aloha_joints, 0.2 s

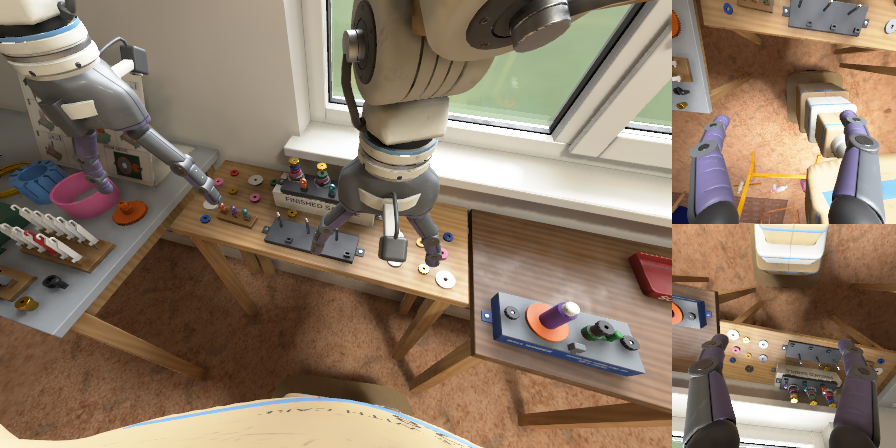R joints 133 -5 -98 102 -68 38 111, 281 -17 303, 0 0 -100, 0 100 0, 126, tips 0 -74 146, 0 74 147. L joints 154 35 -123 121 -71 45 -101, 308 266 352, 0 0 -100, 0 -100 0, 126, tips 0 75 146, 0 -74 147. Torso joints 474. Base. Camera 94 8 597, 61 8 -79, 12 -99 0
[2.681, 0.614, -2.151, 2.113, -1.241, 0.781, -1.769, 1.00, 0.000, 0.075, 0.146, 0.000, -0.074, 0.147, 2.323, -0.087, -1.714, 1.777, -1.189, 0.660, 1.941, 1.00, 0.000, -0.074, 0.146, 0.000, 0.074, 0.147, 0.474, 0.000, 0.000, 0.000]

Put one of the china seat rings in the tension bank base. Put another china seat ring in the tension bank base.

[2.676, 0.611, -2.156, 2.104, -1.242, 0.780, -1.777, 1.00, 0.000, 0.075, 0.146, 0.000, -0.074, 0.147, 2.321, -0.090, -1.720, 1.768, -1.189, 0.662, 1.932, 1.00, 0.000, -0.074, 0.146, 0.000, 0.074, 0.147, 0.474, 0.019, 0.019, -0.015]
